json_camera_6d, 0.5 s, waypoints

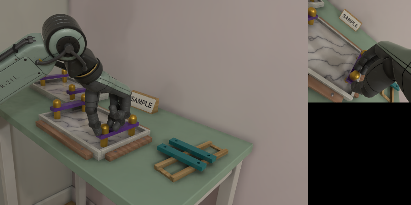R -124 60 667, -8 93 35, 62 -23 75, 30, tips 20 32 149, 31 81 150, 8 80 150, -13 48 80. Camera 1228, 9 -94 -33
{"arm": {"position": [-0.124, 0.060, 0.667], "rotation": [-0.782, -0.273, 0.561, 0.619, -0.230, 0.751], "gripper": 0.030, "thumb": [0.020, 0.032, 0.149], "index": [0.031, 0.081, 0.150], "middle": [0.008, 0.080, 0.150], "ring": [-0.013, 0.048, 0.080]}}

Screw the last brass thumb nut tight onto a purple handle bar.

{"arm": {"position": [-0.128, 0.059, 0.672], "rotation": [-0.782, -0.273, 0.561, 0.620, -0.248, 0.744], "gripper": 0.020, "thumb": [0.020, 0.037, 0.149], "index": [0.031, 0.077, 0.150], "middle": [0.008, 0.076, 0.150], "ring": [-0.013, 0.049, 0.079]}}
